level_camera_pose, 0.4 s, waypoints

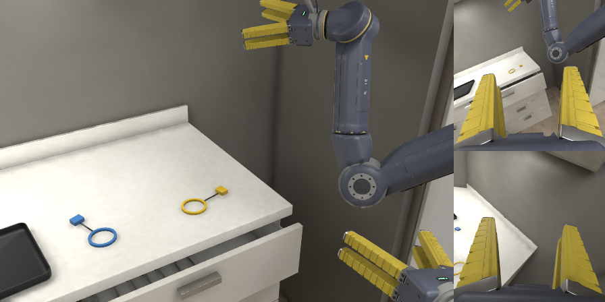R 59 279 1117, -92 7 40, 36 -31 88, 110. L 249 492 584, -28 7 96, 94 20 26, 110. Camera 696, 0 49 87, 100 0 0
R515570529408507540536469588110 L562623396472507596594520526110

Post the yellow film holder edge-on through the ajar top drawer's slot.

R514573528408509538534472590110
